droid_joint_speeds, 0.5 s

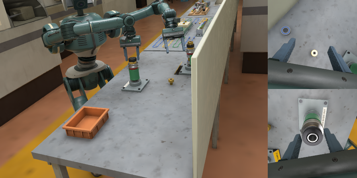R joints 105 -3 -94 72 -74 91 113, 447 88 174, -1 0 -100, -63 -78 1, 54. L joints 116 56 -114 91 -77 50 2, 598 274 203, 53 -30 -79, -50 -87 0, 78. Torso joints 371. Base. Camera 1579 -593 617, -78 46 -43, 55 83 -11

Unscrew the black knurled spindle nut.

[0.09, 0.00, -0.12, 0.01, 0.11, -0.09, 1.60, 0.87, 0.00, 0.00, 0.00, 0.00, 0.00, 0.00, 0.00, 0.29, 0.000, 0.000, 0.000, 0.000]
